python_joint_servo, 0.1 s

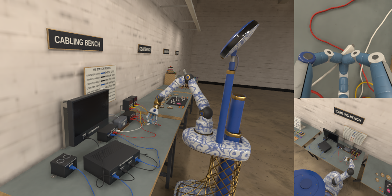R joints 39 35 36 110 20 37 -8, 533 48 76, 17 50 -85, 96 -29 2, 0, tips 0 -9 134, 4 3 131, -8 6 134. Torso joints 529. Base. Camera 96 1527 702, 30 -92 -24, -95 -32 6
arm.servo_j([0.673, 0.613, 0.626, 1.912, 0.347, 0.641, -0.139])
arm.gripper.move(0.000)
arm.move_thumb(0.000, -0.009, 0.134)
arm.move_index(0.004, 0.003, 0.131)
arm.move_middle(-0.008, 0.006, 0.134)
torso.move(0.529)
base.move(0.000, 0.000, 0.000)

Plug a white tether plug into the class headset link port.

arm.servo_j([0.606, 0.622, 0.591, 1.898, 0.396, 0.547, -0.013])
arm.gripper.move(0.024)
arm.move_thumb(0.000, 0.014, 0.112)
arm.move_index(-0.021, -0.012, 0.102)
arm.move_middle(0.020, -0.012, 0.101)
